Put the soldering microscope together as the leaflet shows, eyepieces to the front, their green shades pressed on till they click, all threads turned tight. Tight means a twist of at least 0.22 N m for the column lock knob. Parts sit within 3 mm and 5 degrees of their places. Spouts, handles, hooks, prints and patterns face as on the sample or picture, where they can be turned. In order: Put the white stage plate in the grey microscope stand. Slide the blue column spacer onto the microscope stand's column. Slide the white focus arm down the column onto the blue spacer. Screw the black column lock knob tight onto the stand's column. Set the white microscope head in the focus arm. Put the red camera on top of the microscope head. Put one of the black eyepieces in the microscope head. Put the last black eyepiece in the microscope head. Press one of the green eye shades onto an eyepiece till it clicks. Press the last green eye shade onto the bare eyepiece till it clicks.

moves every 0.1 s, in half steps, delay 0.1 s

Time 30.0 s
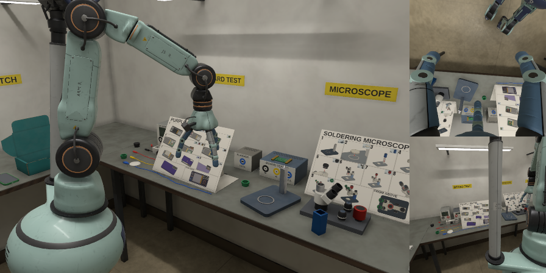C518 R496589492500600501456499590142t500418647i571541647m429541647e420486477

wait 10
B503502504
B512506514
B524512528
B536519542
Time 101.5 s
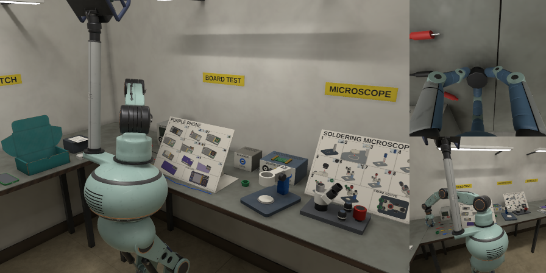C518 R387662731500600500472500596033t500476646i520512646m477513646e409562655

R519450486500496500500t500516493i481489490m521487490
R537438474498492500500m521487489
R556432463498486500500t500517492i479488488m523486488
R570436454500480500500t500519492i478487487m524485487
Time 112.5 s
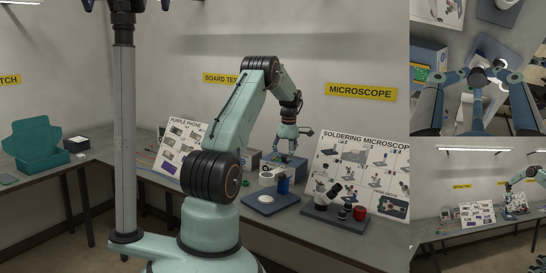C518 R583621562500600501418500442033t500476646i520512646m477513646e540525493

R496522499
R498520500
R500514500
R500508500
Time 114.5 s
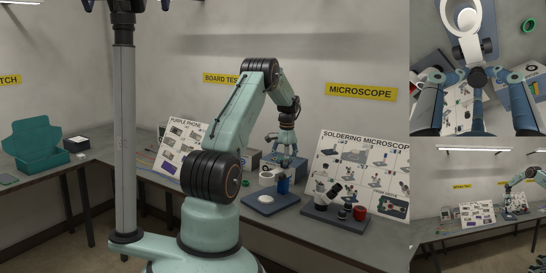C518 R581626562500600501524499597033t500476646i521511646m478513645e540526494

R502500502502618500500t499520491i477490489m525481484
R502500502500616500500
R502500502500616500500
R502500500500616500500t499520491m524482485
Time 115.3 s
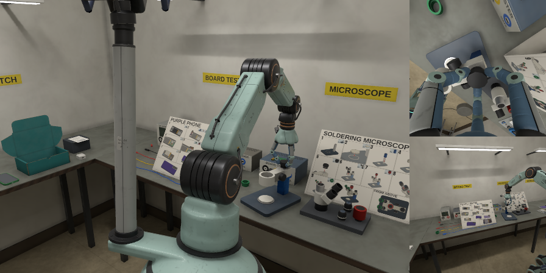C518 R582626562499600501592501460033t500476646i520511646m477512645e541527495

R502500498500616500500
R500500498500614500500t499521490
R500500498500614500500
R500500500500612500500
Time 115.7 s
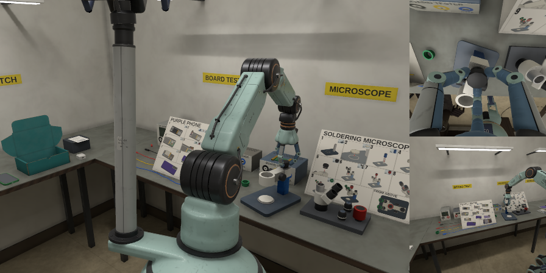C518 R582626562499600501530501405033t500476646i520511646m477512645e541527494

R500500500500598500500
R500500500500576500500
R500500500500542500500
hold
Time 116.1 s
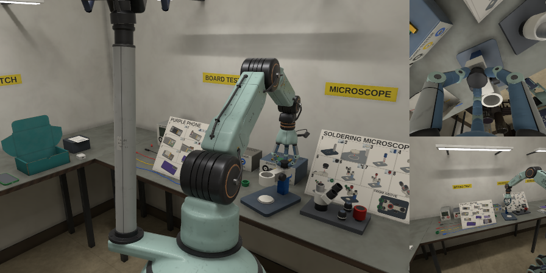C518 R582626562500600501466501406033t500476646i520512646m477512646e541527494

R500500500500502502500
hold
R500500500500500500500
Rt499516494i483492492m519486490
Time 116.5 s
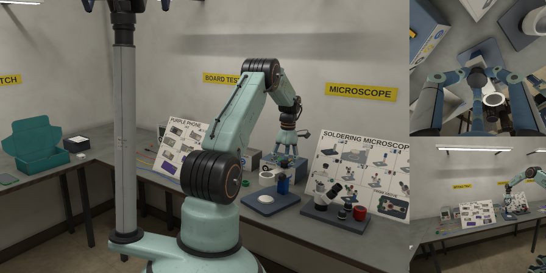C518 R582626562499600501464501407033t500476646i520512646m477512646e541527494

Rt500505498i494497498m507495497
Rt500499500i501500500m499500500
Rt500497500i503502500m498501500
R498502502500494500500t500497500i503502500m497501500
R498502502500470500500m498501500
R500500500500442500500
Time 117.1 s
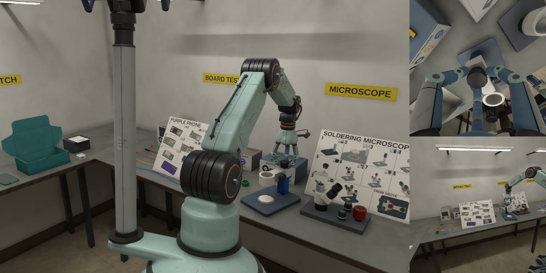C518 R582626562499600501465501406039t500473646i522513646m475514646e541527494

R500498500500412500500m501500500
R500498500500392500500i502501500
R500500500500384500500t500499500i503501500m501500500
R500500500502380500500t500498500m500501500
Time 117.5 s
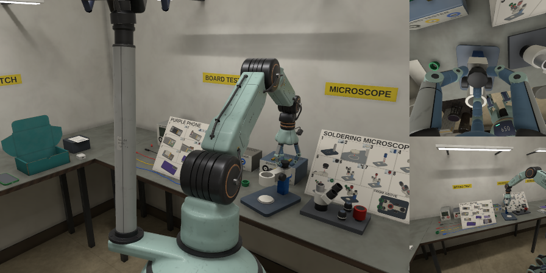C518 R582626562499600501525501403041t500472646i524514647m474514646e541527495

R500500500502380500500
R500498500500380500500
R500498500500380498500
R500500500500380500500
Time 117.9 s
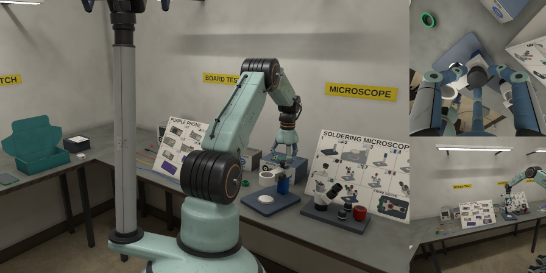C518 R582626562499600501595501468044t500470646i526515647m474515646e541526494

R500500500500380500500
R500500500500380500500m499500501
R500500500500382500500
R500500500500382500500
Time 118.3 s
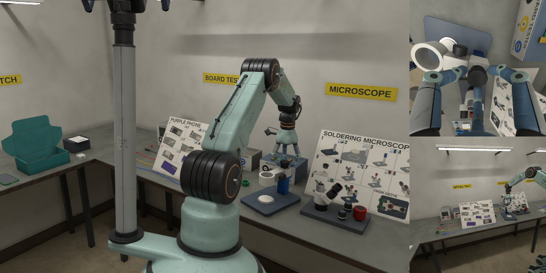C518 R582626562499600501584500554045t500470646i526515647m474515647e541527494

R500500500500380500500
R500500500500380500500
R500500500502382500500
R500500500502380500500
